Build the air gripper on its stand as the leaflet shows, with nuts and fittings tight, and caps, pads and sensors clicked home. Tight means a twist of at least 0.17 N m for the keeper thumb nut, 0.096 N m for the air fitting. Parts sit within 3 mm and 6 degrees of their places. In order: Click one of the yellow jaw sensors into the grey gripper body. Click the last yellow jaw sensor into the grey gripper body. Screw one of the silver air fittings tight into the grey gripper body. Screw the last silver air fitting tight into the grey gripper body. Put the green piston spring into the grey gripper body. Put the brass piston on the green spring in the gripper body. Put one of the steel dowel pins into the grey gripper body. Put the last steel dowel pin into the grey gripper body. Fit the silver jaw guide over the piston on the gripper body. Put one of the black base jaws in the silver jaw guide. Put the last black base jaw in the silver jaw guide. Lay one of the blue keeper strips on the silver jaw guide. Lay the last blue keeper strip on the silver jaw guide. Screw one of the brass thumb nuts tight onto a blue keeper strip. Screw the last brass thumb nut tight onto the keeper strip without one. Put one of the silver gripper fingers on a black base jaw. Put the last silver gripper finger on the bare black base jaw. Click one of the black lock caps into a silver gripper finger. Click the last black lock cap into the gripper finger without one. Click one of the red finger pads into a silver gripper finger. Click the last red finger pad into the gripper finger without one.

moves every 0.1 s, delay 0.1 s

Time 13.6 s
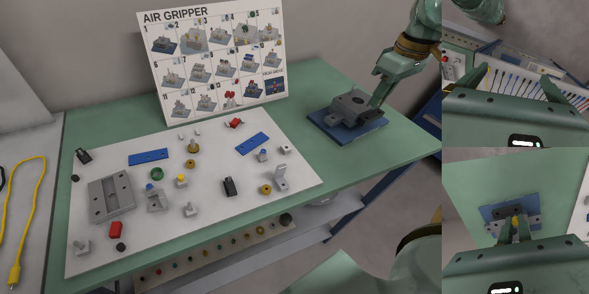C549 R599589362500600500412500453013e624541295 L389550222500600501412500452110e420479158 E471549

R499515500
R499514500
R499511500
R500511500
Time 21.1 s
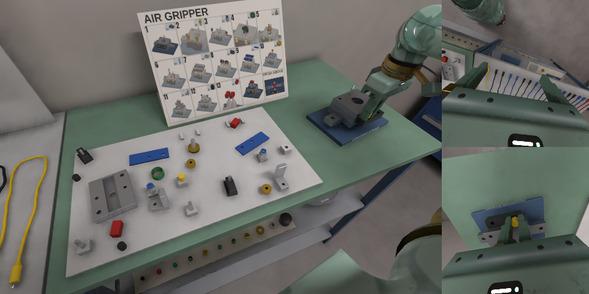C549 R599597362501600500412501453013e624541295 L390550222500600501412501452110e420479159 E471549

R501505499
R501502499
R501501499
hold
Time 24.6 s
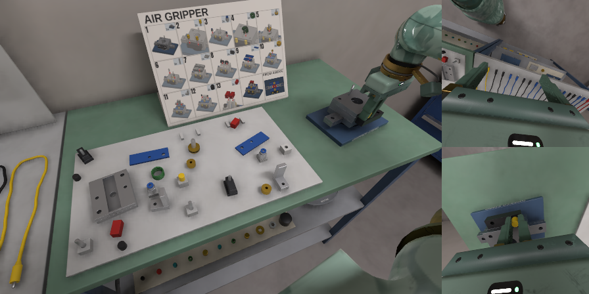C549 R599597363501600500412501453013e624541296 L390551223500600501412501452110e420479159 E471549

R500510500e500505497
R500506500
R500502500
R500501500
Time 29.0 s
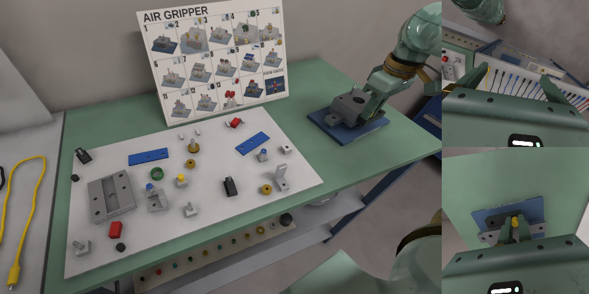C549 R599596361500600501412500453013e624541293 L390550222500600501412500452110e420479158 E471549

R501491499
R500495499
hold
hold
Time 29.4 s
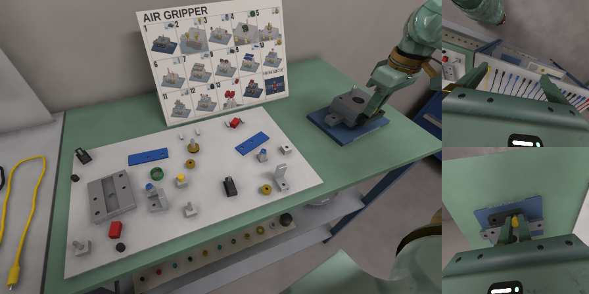C549 R599593361500600501412500453013e624541293 L390550222500600501412500452110e420479158 E471549

hold
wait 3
R500500500502500501500
R500501500503500502500
R500503500
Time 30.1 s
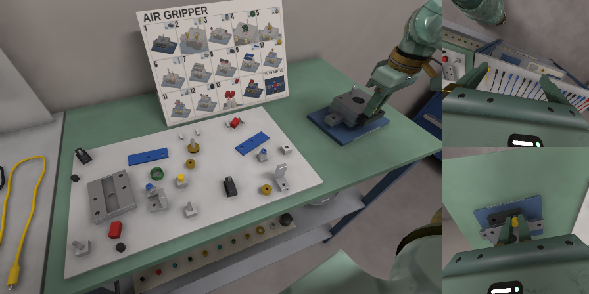C549 R599593361498600503412500453013e625541292 L390550222500600501412500452110e420479158 E471549

R500505499501500500500
hold
hold
hold
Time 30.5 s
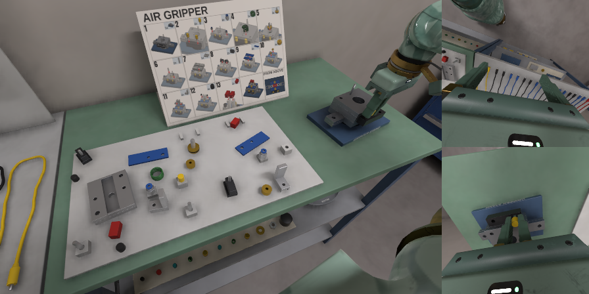C549 R599595361498600504412500453013e625541292 L390550222500600501412500452110e420479158 E471549

hold
R500504500498500499500
R500507499497500499510
R500505499497500499508
hold
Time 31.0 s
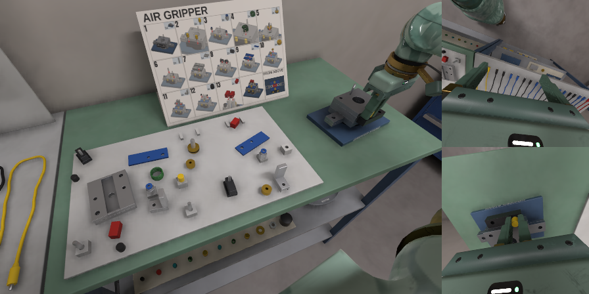C549 R599597361499600501412500453021e625541293 L390550222500600501412500452110e420479158 E471549

hold
hold
R501497499
R501495499500500500479
hold
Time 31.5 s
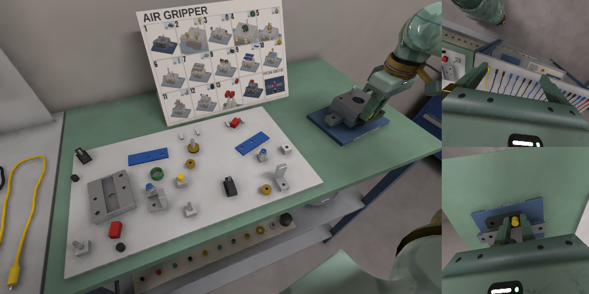C549 R599596361500600500412500453013e625541293 L390550222500600501412500452110e420479158 E471549

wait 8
R501499499
hold
hold
hold
R501503499
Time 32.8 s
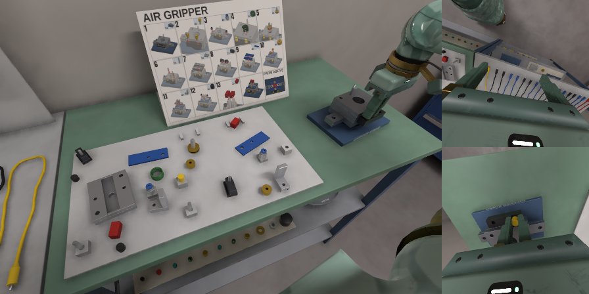C549 R599595361499600500412500453013e625541293 L390550222500600501412500452110e420479158 E471549

R501506499
R501507499
R501509499
hold
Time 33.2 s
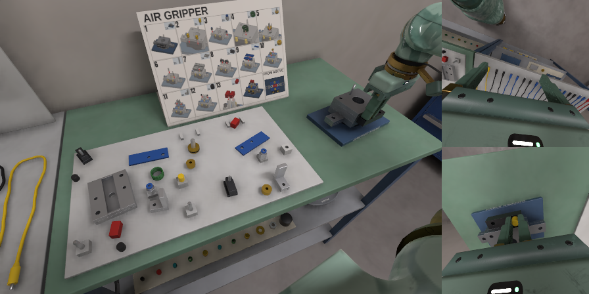C549 R599596361500600501412500453013e625541293 L390550222500600501412501452110e420479158 E471549

hold
hold
R501502498
R501497498
R501496498
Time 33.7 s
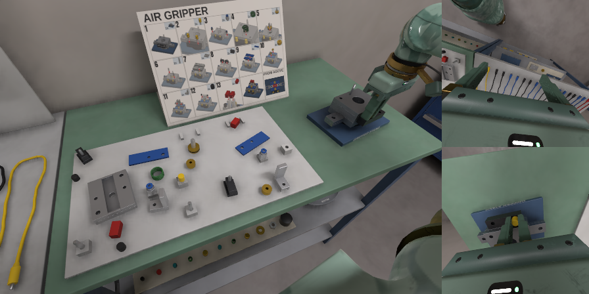C549 R599596361500600501412500453013e625541293 L390550222500600501412500452110e420479158 E471549

hold
hold
hold
R501498499
R501500500500500500510
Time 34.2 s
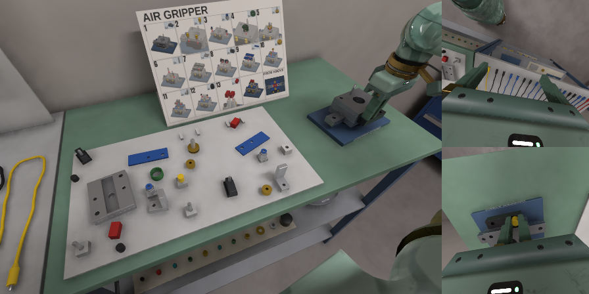C549 R599596361500600501412500453013e625541292 L390550222500600501412500452110e420479157 E471549

hold
R501501500
hold
R500498499
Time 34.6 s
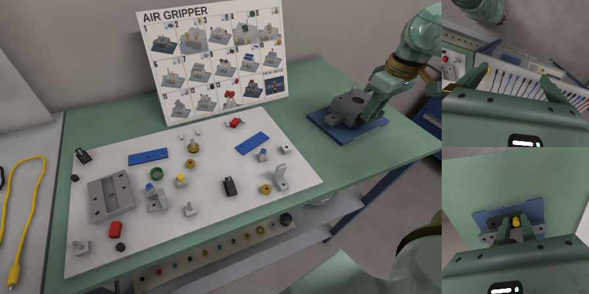C549 R599597361500600501412500453023e625541293 L390550222500600501412500452110e420479158 E471549

R499487499
R495477498500500500506
R479479492
R463487486499499500500
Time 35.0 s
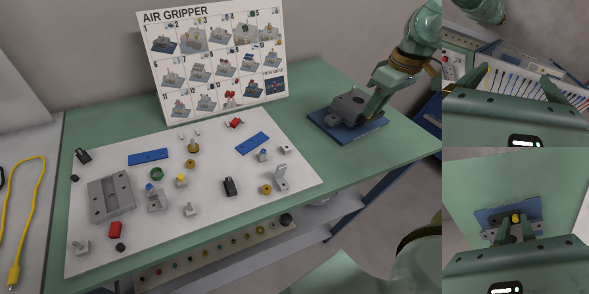C549 R595590360499600501412500453029e624540293 L390550222500600501412500452110e420479158 E471549

R453494483499498500500
R448499481500498500500
R447501481500498500500
R447501481499498500500
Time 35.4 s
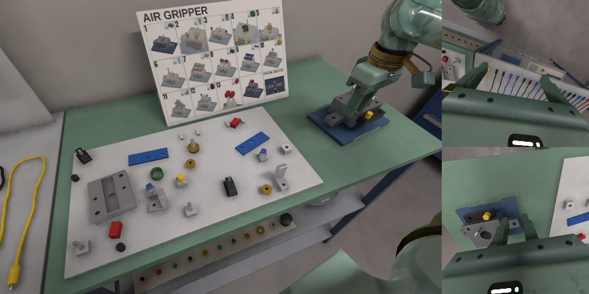C549 R577588353500600501413501451029e622538298 L390550222500600501412500452110e420479158 E471549

R447501481499498500500
R447501481
R446500480499498501500e479490527 Le500499500
R447500480499498501500e475487529
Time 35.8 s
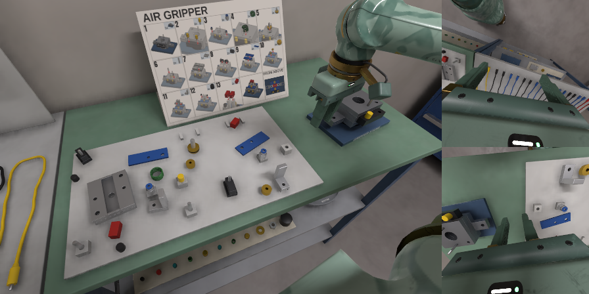C549 R555589345500600501414501449029e615536309 L390550222500600501412500452110e420479158 E471549

R447500481500498501500
R447501481500498500500
R447501481
R447501480499498501500
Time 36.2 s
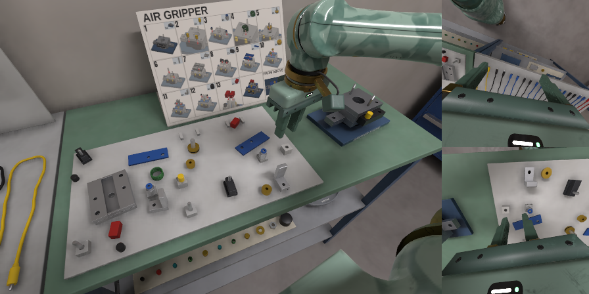C549 R532589337501600501416501446029e600530322 L390550222500600501412500452110e420479158 E471549

R448501481499498501500
R447500481500498501500
R447500481500498501500
R447500481500498501500
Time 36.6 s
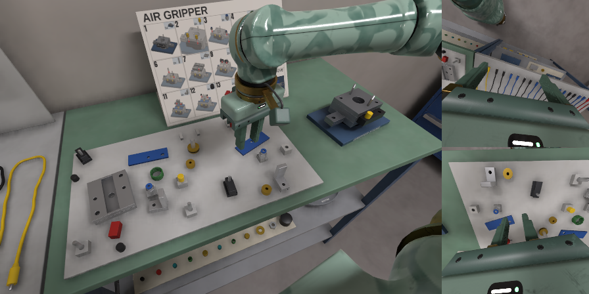C549 R510589329500600501417501444029e579527332 L390550222500600501412500452110e420479158 E471549

R447501481500498501500
R447502481
R452506482500499501500
R460512486500498501500
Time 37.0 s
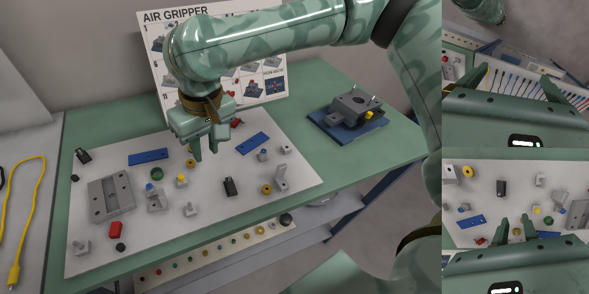C549 R485591321501600501418501442029e555525336 L390550222500600501412500452110e421479158 E471549

R476518492
R490520497
R497513500
hold
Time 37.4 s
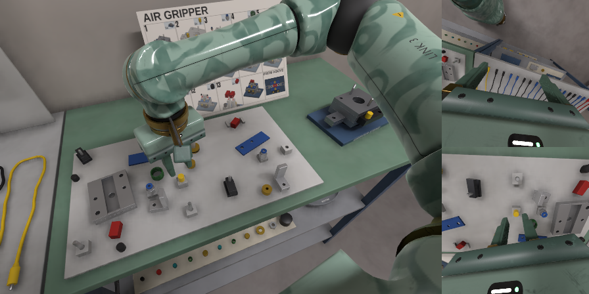C549 R479598318500600500419500441029e548529336 L390550222500600501412500452110e420479158 E471549

R500500499
hold
hold
hold
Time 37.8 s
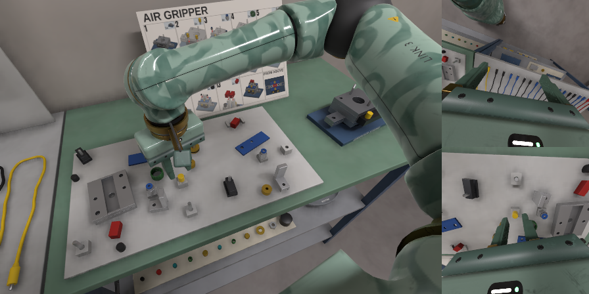C549 R479598318500600501419500441029e548529336 L390550222500600501412500452110e420479158 E471549

R500509501
R500517501
R500519501499500499500
R500515501
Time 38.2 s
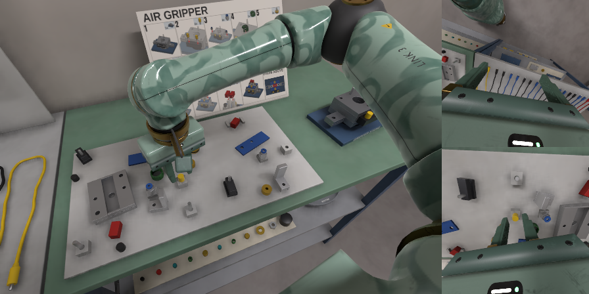C549 R479604319500600500419500441029e547533336 L390550222500600501412500452110e420479158 E471549

R500508500
hold
R500500499
R500500499500500501471
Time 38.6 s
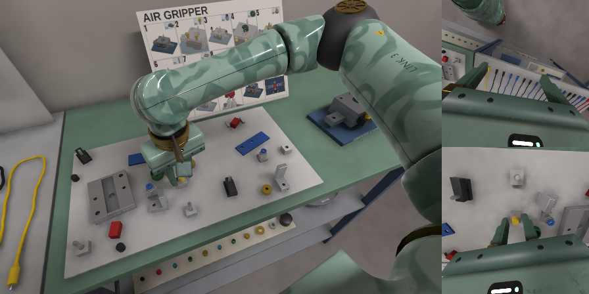C549 R479606319501600500419500441029e547534336 L390550222500600501412500452110e420479158 E471549

hold
hold
hold
R501497500
R501488500
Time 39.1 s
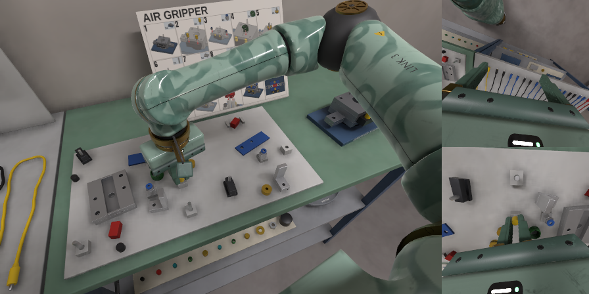C549 R479606319500600500419500441013e547534336 L390550222500600501412500452110e420479158 E471549

R504478501
R520478507
R538484514500501500500
R548489517500502499500
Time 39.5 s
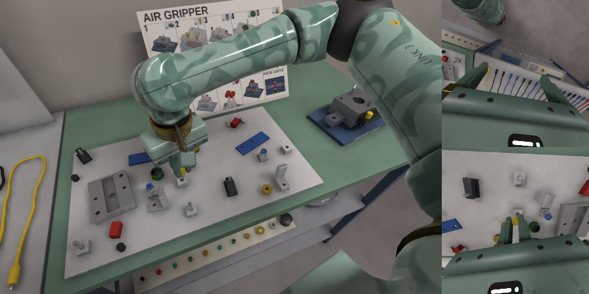C549 R487597322499600500419499441013e557529336 L390550222500600501412501452110e421479158 E471549

R550491518500502499500
R551491518
R551491518500502499500
R552491519
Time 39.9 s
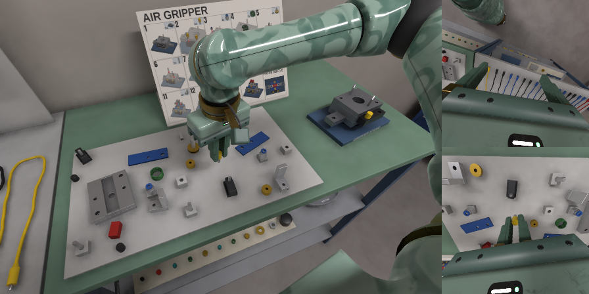C549 R505594328499600500418499443013e580528332 L390550222500600501412501452110e420479158 E471549

R551491519500501499500
R550491518500502499500
R551491518
R551491519500501499500
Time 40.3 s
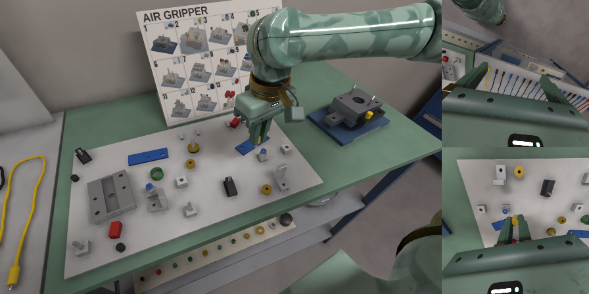C549 R527590336500600500416500446013e600531322 L390550222500600501412501452110e420479158 E471549

R552491519500502500500
R552491519
R551491519500502499500
R551491519
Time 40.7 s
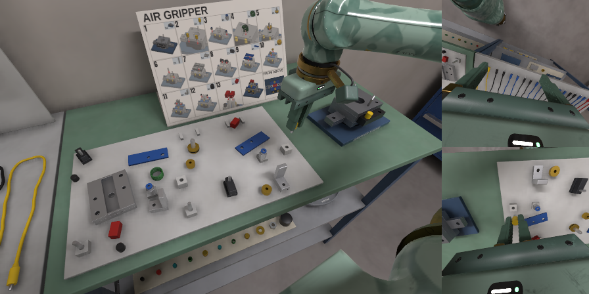C549 R548586344499600500415499447013e614535309 L390550222500600501412501452110e420479158 E471549

R551491519500501499500
R551491518500502499500
R552491519501502499500
R551492519
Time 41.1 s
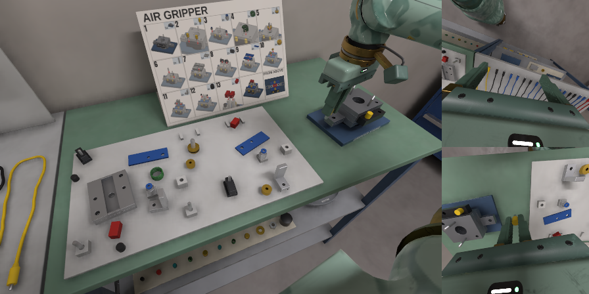C549 R570582352499600499414499449013e621538300 L390550222500600501412501452110e420479158 E471549

R552491519500502499500
R552491518
R551492518501502499500
R550494518
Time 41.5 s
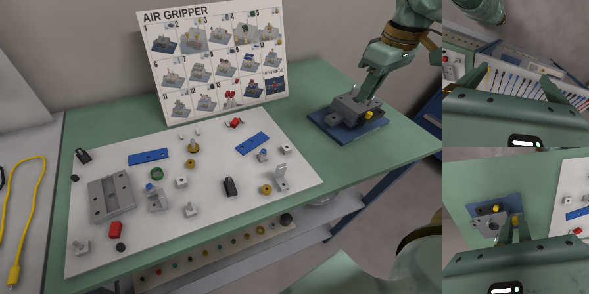C549 R591579360500600499413499451013e623538296 L390550222500600501412501452110e420479158 E471549

R546499517
R534509513500501499500
R521518508
R510521504501501499500
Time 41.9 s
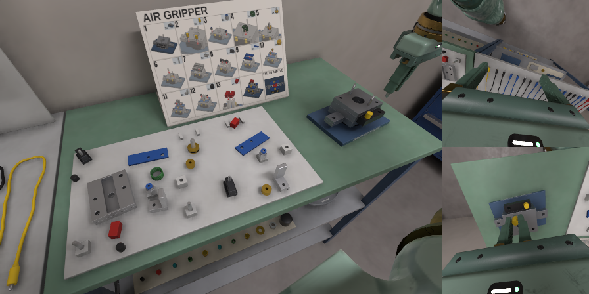C549 R608580366500600499412499453013e623538297 L390550222500600501412500452110e420479158 E471549

R505518502
R502510500
R500504500
hold
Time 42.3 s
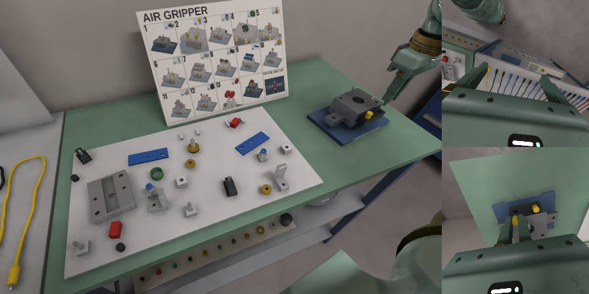C549 R610587367500600500412500453013e623539296 L390550222500600501412500452110e420479158 E471549

hold
hold
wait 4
R501504499 L500501500
R501509499
